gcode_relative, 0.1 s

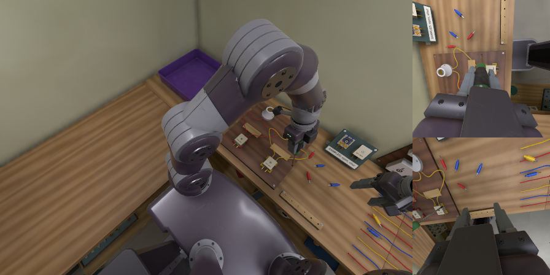R 425 -237 184, 6 13 -99, -7 -99 -13, 56. L 405 6 197, 6 -31 -95, -96 23 -14, 30. Base. Camera -12 46 749, 34 34 -88, 71 -70 0

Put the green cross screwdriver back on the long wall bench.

T1 G91 G1 X-0.5 Y5.0 Z3.8 A1.7 B-3.2 C7.5 S56.3
T2 G91 G1 X2.3 Y-3.5 Z0.1 A-2.6 B2.6 C7.6 S20.6
